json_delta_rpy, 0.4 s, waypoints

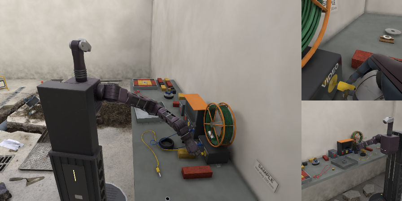R 7 -700 49, 18 -57 -80, -97 -24 -5, 4, tips 11 26 104, 14 47 106, 6 38 53, -8 36 47, -19 35 43. Base. Camera -858 -493 776, 90 10 -43, 13 -99 4

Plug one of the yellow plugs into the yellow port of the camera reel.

{"arm": {"position": {"x": -2.7, "y": 12.4, "z": -3.6}, "rotation": {"roll": -1.8, "pitch": -0.7, "yaw": 0.0}, "grip": 0.14, "thumb": {"thumb_x": 0.5, "thumb_y": -6.1, "thumb_z": 0.2}, "index": {"index_x": -0.9, "index_y": 7.6, "index_z": -0.5}, "middle": {"middle_x": 0.0, "middle_y": -0.5, "middle_z": 1.0}, "ring": {"ring_x": -0.2, "ring_y": -0.1, "ring_z": 0.2}, "little": {"little_x": 0.1, "little_y": 0.0, "little_z": 0.5}}}
